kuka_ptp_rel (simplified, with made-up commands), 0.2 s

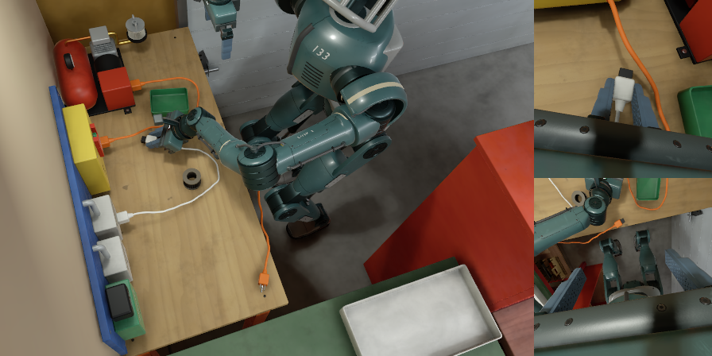R joints 140 19 -99 90 -43 98 -108, 351 -34 1180, 0 0 -100, 0 -100 0, 110. L joints 91 13 -122 93 -148 43 91, 545 -36 787, 62 -33 -71, -47 -88 0, 24. Torso joints 328. Base. Camera 612 732 2099, -24 -38 -90, -93 35 10

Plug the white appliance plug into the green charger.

R: PTP_REL {A1 -0.01, A2 0.07, A3 0.00, A4 0.04, A5 -0.01, A6 0.00, A7 -0.02}
L: PTP_REL {A1 3.42, A2 5.43, A3 0.52, A4 7.52, A5 1.10, A6 5.68, A7 2.64}
L: GRIP(0.0)
